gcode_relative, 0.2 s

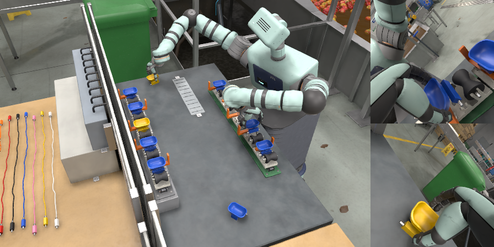R 503 -498 886, 0 0 -100, -7 -100 0, 57, tips 13 5 105, 18 74 105, 4 74 105. L 416 155 954, -3 -1 -100, 96 -29 -2, 56, tips 13 -4 104, 17 -72 105, 4 -73 105. Base. Camera 1245 803 1904, -43 -59 -68, -79 61 -2

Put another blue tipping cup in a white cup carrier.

T1 G91 G1 X0.0 Y0.0 Z0.0 A0.0 B0.0 C0.0 S57.6
T2 G91 G1 X0.3 Y0.5 Z-1.6 A-3.5 B1.1 C0.0 S41.1
